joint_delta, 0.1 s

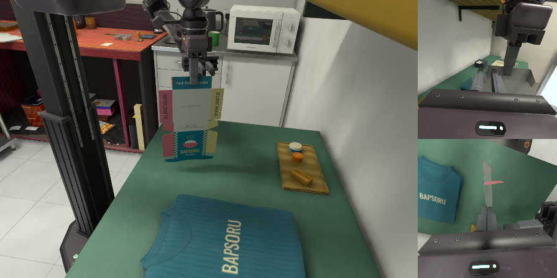R joints 110 6 -120 103 -59 14 -32, 412 11 324, 0 0 -100, -60 80 0, 0. L joints -22 45 -22 117 -7 19 26, 425 77 330, 64 -77 -1, -77 -64 1, 16. Torso joints 947. Base. Camera 724 -603 568, -33 78 -53, 91 41 4

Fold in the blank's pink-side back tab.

R490506508498488494558500 L448529526509519535497508 B500500500
